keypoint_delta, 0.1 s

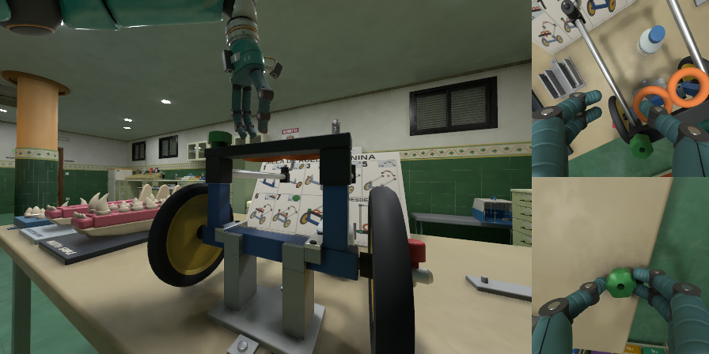R 551 155 1, -2 100 -1, 96 1 -28, 31, tips 0 -24 146, 12 24 147, -12 24 146. L -22 -99 344, 13 98 13, 50 5 -86, 46, tips 0 32 146, 12 -31 147, -12 -31 146. Base. Head 21 -1. Camera 1088, 0 -1 100, 100 0 0

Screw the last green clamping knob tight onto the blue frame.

R500500500515500496485500504t500502500i500499500m500499500 L500500500502500496498500504t500500500i500500500m500500500 B500500500
